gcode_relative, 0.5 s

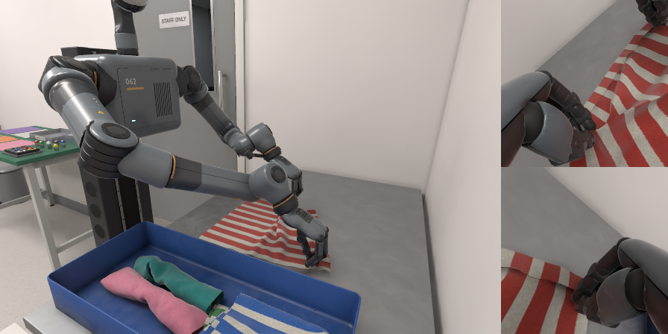R 684 -45 826, 3 0 -100, 100 2 3, 0, tips 15 45 122, 24 52 125, 6 52 124, -13 48 121. L 537 158 872, 3 0 -100, -100 -1 -3, 0, tips 16 -44 121, 24 -57 124, 6 -56 123, -13 -53 121. Base. Camera 834 -623 1260, -46 83 -32, 87 49 0

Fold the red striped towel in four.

T1 G91 G1 X-15.3 Y0.1 Z22.7 A0.0 B0.0 C0.0 S5.5
T1 M100 (thumb) -2.7 -28.8 10.2
T1 M100 (index) 1.5 18.5 5.6
T1 M100 (middle) 0.0 12.7 2.8
T1 M100 (ring) -0.9 7.9 -0.6
